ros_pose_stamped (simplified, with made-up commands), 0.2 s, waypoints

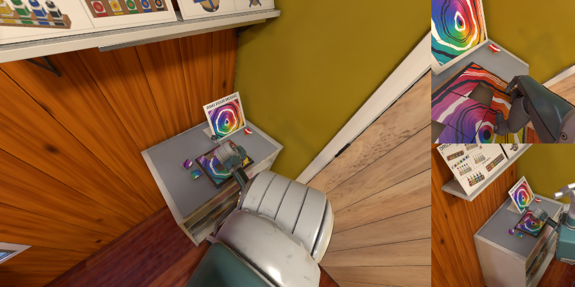R 295 -502 892, 13 -8 -99, -28 -96 4, 32, tips 15 16 111, 15 81 112, 6 44 68, -10 40 60, -22 40 54. Base. Head -53 49. Camera 97 -66 1558, 40 -52 -76, -80 -60 0
pose: {position: {x: 0.2951, y: -0.5023, z: 0.8920}, orientation: {x: 0.988, y: -0.138, z: 0.068, w: 0.030}}
gripper: {position: 0.0319}
thumb: {thumb_x: 0.0150, thumb_y: 0.0158, thumb_z: 0.1108}
index: {index_x: 0.0153, index_y: 0.0815, index_z: 0.1122}
middle: {middle_x: 0.0064, middle_y: 0.0438, middle_z: 0.0678}
ring: {ring_x: -0.0098, ring_y: 0.0403, ring_z: 0.0601}
little: {little_x: -0.0219, little_y: 0.0405, little_z: 0.0541}
base: {forward: 0.0000, left: 0.0000, turn_left: 0.000}
head: {pan: -0.924, tilt: 0.855}

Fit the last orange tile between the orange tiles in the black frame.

pose: {position: {x: 0.2946, y: -0.5010, z: 0.8887}, orientation: {x: 0.988, y: -0.138, z: 0.065, w: 0.029}}
gripper: {position: 0.0404}
thumb: {thumb_x: 0.0140, thumb_y: 0.0068, thumb_z: 0.1138}
index: {index_x: 0.0157, index_y: 0.0823, index_z: 0.1122}
middle: {middle_x: 0.0063, middle_y: 0.0438, middle_z: 0.0737}
ring: {ring_x: -0.0099, ring_y: 0.0406, ring_z: 0.0627}
little: {little_x: -0.0220, little_y: 0.0406, little_z: 0.0569}
base: {forward: -0.0002, left: 0.0000, turn_left: 0.000}
head: {pan: -0.923, tilt: 0.853}
